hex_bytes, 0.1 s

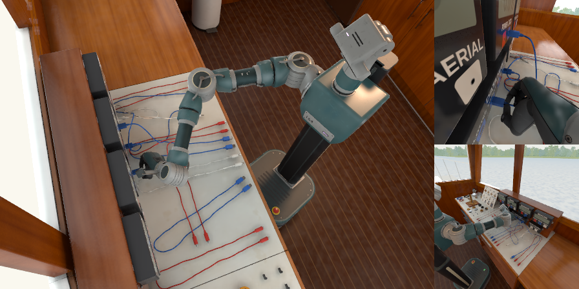R -190 1107 449, -47 87 -12, -25 -1 97, 0, tips 16 38 105, 19 53 107, 7 43 64, -10 41 57, -21 41 52. Base. Camera 1985, 7 89 46, 100 -8 0

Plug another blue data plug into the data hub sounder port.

7EA7FE80F800800800FFF7F477E8367E789783680080083F7F381A8198007F38268087FD801
